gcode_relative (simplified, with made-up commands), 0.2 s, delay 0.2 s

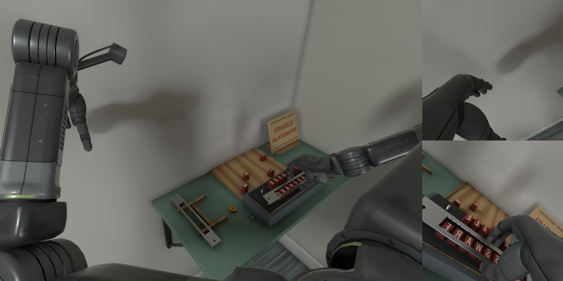R 366 -291 88, 20 -2 -98, 98 -1 20, 32, tips 16 24 125, 24 71 125, 7 71 125, -10 43 56, -22 42 51. L 555 287 414, 0 0 -100, -100 0 0, 96, tips 15 12 123, 21 -106 124, 4 -106 125, -13 -107 122, -28 -104 102. Base. Camera 18 349 704, 66 -51 -56, -61 -79 0

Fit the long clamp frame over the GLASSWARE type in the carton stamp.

T1 G91 G1 X1.9 Y-0.1 Z0.3 A0.0 B0.6 C0.0 S17.4
